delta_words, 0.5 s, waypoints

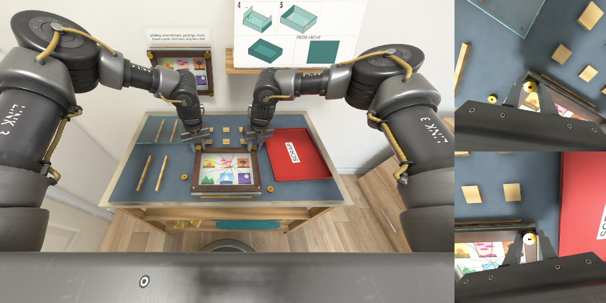R 118 520 421, -1 100 0, 98 1 19, 32. L -126 519 420, 0 100 0, 94 0 33, 32. Base. Head 0 53. Camera 596, 0 79 61, 100 0 0

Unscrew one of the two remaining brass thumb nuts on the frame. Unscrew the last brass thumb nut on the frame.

R away 1 cw 68 L right 0 cw 68
